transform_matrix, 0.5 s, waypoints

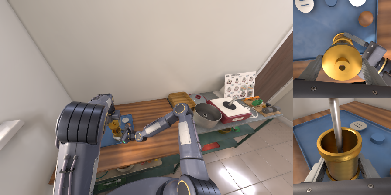R 504 114 45, 49 76 -42, 84 -54 0, 60. L 504 116 175, 0 1 -100, -20 -98 0, 75. Base. Camera 57 -19 754, 75 -16 -64, -21 -98 0
right matrix: 0.227 0.841 0.492 0.504 0.349 -0.542 0.765 0.114 0.909 -0.002 -0.417 0.045; gripper: 0.060
left matrix: 0.980 -0.199 -0.003 0.504 -0.199 -0.980 0.006 0.116 -0.004 -0.005 -1.000 0.175; gripper: 0.075
base: 0.000 0.000 0.000

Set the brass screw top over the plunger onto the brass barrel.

right matrix: 0.227 0.840 0.493 0.504 0.349 -0.542 0.764 0.114 0.909 -0.001 -0.416 0.045; gripper: 0.046
left matrix: 0.980 -0.199 -0.001 0.504 -0.199 -0.980 0.004 0.116 -0.002 -0.004 -1.000 0.145; gripper: 0.063
